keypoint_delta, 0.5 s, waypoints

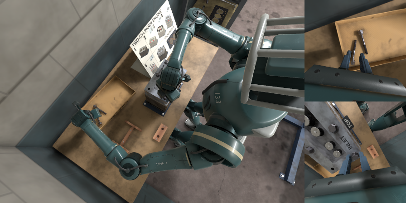R 63 674 250, 0 100 0, 60 0 -80, 26. L -341 825 188, -12 96 26, 90 -1 44, 26. Base. Camera 898, -1 95 32, 100 1 0

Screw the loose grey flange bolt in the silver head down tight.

R500500500526500483474500517 L507527494488500503492500496 B500500500
